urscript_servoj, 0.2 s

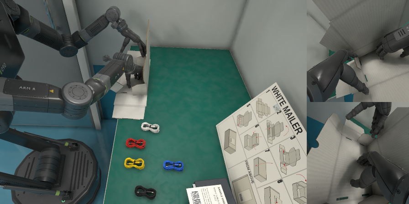R joints 70 -3 -84 59 63 -48 6, 518 169 817, 0 0 -100, 53 85 0, 63, tips 15 9 125, 20 88 125, 4 87 125, -12 89 122, -28 91 109. L joints 32 26 3 94 39 -92 0, 528 315 891, -8 -19 -98, -99 13 5, 96, tips 14 19 121, 21 -105 124, 6 -112 122, -13 -107 122, -28 -104 102. Torso joints 291. Base. Camera 487 -681 1533, 12 69 -71, 99 -13 4
servoj([1.2168, -0.0573, -1.4639, 1.0346, 1.1035, -0.8402, 0.1051]) # right
rq_move(88) # right
set_thumb([0.015, 0.009, 0.125]) # right
set_index([0.020, 0.088, 0.125]) # right
set_middle([0.004, 0.087, 0.125]) # right
set_ring([-0.012, 0.089, 0.122]) # right
set_little([-0.028, 0.091, 0.109]) # right
servoj([0.5655, 0.4495, 0.0504, 1.6381, 0.6839, -1.6030, 0.0024]) # left
rq_move(0) # left
set_thumb([0.014, 0.019, 0.121]) # left
set_index([0.021, -0.105, 0.124]) # left
set_middle([0.006, -0.112, 0.122]) # left
set_ring([-0.013, -0.107, 0.122]) # left
set_little([-0.028, -0.104, 0.102]) # left
set_torso([0.291])
set_base([0.000, 0.000, 0.0000])

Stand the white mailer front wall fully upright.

servoj([1.2066, -0.0671, -1.4727, 1.0097, 1.1125, -0.8468, 0.0891]) # right
rq_move(80) # right
set_thumb([0.015, 0.007, 0.125]) # right
set_index([0.021, 0.088, 0.126]) # right
servoj([0.5815, 0.4453, 0.0265, 1.5819, 0.6816, -1.6324, 0.0018]) # left
set_index([0.021, -0.106, 0.125]) # left
set_middle([0.004, -0.106, 0.125]) # left
set_ring([-0.012, -0.107, 0.122]) # left
set_little([-0.028, -0.104, 0.103]) # left
set_torso([0.290])
set_base([0.000, 0.000, -0.0001])
